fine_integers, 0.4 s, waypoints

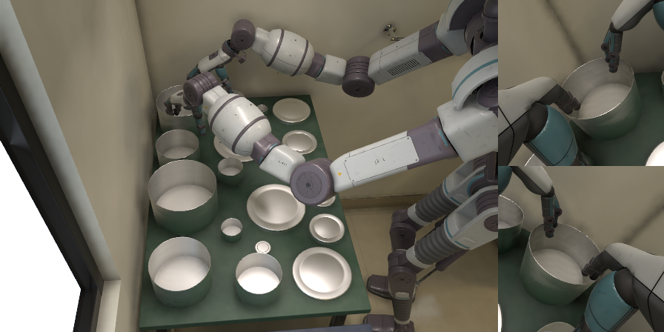R 875 -208 107, 1 3 -100, 96 26 2, 119, tips 21 -14 152, 30 130 154, 9 133 154. L 895 -16 108, 0 -4 -100, -89 45 -2, 119, tips 21 14 152, 30 -130 154, 9 -133 154. Base. Camera 382 1083 1141, 18 -67 -72, -97 -26 0
87489,-20804,10673,-19010,-24893,-559,11900,2131,-1353,15192,2995,12960,15360,921,13312,15398,89488,-1551,10786,16370,-26522,578,11900,2137,1354,15193,2994,-12960,15360,918,-13316,15407,0,0,0

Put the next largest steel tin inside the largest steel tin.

87271,-21111,12536,-19236,-24739,-550,11900,2124,-1353,15192,2996,12954,15362,236,12662,15475,89311,-1222,12518,16604,-26405,563,11900,2135,1350,15194,2996,-12957,15361,293,-12677,15480,4,-22,1
